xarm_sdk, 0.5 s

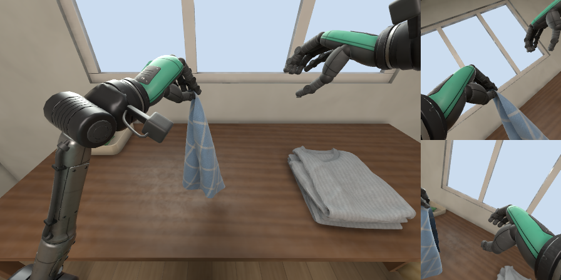R 500 -186 1255, 39 44 -81, 86 13 49, 52, tips 15 13 124, 21 81 125, 4 81 125, -12 81 121, -28 82 110. L 494 36 1230, 69 -43 -59, -52 28 -81, 0, tips 15 -40 124, 23 -49 125, 5 -48 126, -13 -47 121, -28 -48 109. Base. Head 0 32. Camera 122 0 1368, 81 0 -59, 0 -100 0
right.set_servo_cartesian([499.6, -186.4, 1254.6, 148.8, -18.8, 109.9])
right.set_gripper_position(464)
right.move_thumb(15.1, 13.2, 124.4)
right.move_index(21.0, 80.6, 125.5)
right.move_middle(3.7, 80.7, 125.0)
right.move_ring(-12.1, 80.6, 121.3)
right.move_little(-27.7, 82.4, 109.6)
left.set_servo_cartesian([493.8, 36.3, 1230.1, -126.1, -1.5, -120.8])
left.set_gripper_position(0)
left.move_thumb(14.9, -40.0, 124.3)
left.move_index(22.5, -49.1, 125.3)
left.move_middle(4.5, -48.0, 125.6)
left.move_ring(-12.5, -46.6, 121.2)
left.move_little(-27.6, -48.5, 109.0)
base.move(0.0, 0.0, 0.0)
head.move(-0.1, 32.0)

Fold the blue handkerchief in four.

right.set_servo_cartesian([499.5, -197.8, 1250.2, 149.3, -20.4, 110.0])
right.set_gripper_position(462)
right.move_thumb(14.9, 12.7, 124.0)
right.move_index(20.8, 80.0, 125.5)
right.move_middle(3.8, 80.7, 124.9)
right.move_little(-28.2, 82.5, 109.5)
left.set_servo_cartesian([503.3, 54.2, 1233.4, -134.5, -1.0, -108.0])
left.move_thumb(16.6, -55.6, 118.5)
left.move_index(20.3, -39.1, 121.2)
left.move_middle(4.8, -42.6, 122.9)
left.move_ring(-12.5, -46.5, 121.1)
left.move_little(-27.5, -48.4, 109.0)
